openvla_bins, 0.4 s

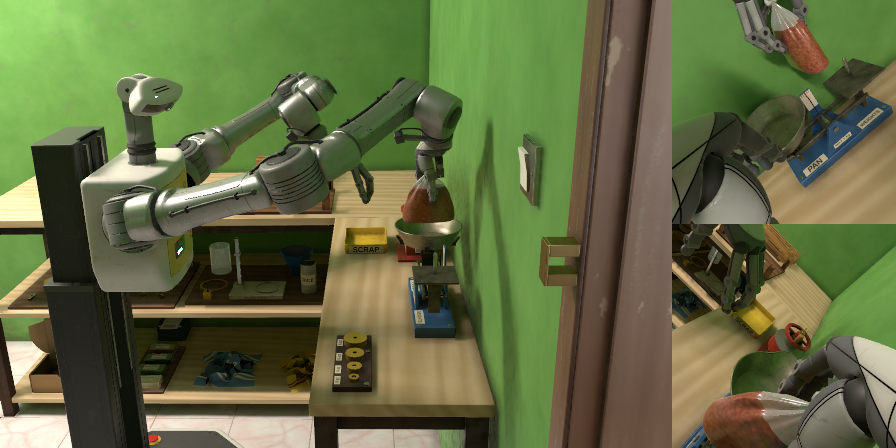R 208 -67 1558, 12 94 33, -6 -32 94, 36, tips 14 24 134, 25 76 135, 7 76 135, -11 46 60. L 14 -67 1719, 2 95 32, -98 -4 17, 104, tips 9 10 133, 25 -111 135, 6 -113 135, -11 -113 131. Base. Camera 1556, -3 -94 -33

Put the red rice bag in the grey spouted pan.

136 121 201 127 144 133 52 127 130 128 128 126 127 128 126 128 128 128 128 128 128 128 128 128 128 254 128 128 128 128 128 128 128 128 128 128 128 128 128 128 128
